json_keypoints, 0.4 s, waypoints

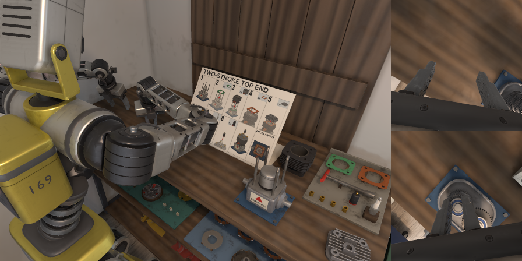R 452 138 94, 24 27 -93, 76 -65 0, 18. L 454 330 116, 34 9 -94, 26 -97 0, 70. Base. Camera -188 -545 679, 67 48 -57, 57 -82 -1
{"right": {"points": [423.1, 105.1, 205.8, 437.2, 150.1, 93.9, 466.2, 125.2, 94.0]}, "left": {"points": [413.7, 319.1, 228.1, 465.9, 286.2, 115.7, 442.5, 373.2, 115.5]}, "base": [0.0, 0.0, 0.000]}

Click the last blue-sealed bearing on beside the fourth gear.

{"right": {"points": [424.2, 106.0, 209.5, 432.1, 154.2, 96.9, 471.4, 120.5, 97.1]}, "left": {"points": [416.3, 320.7, 226.5, 468.0, 287.5, 114.0, 444.6, 374.5, 113.6]}, "base": [0.3, 0.4, 0.001]}
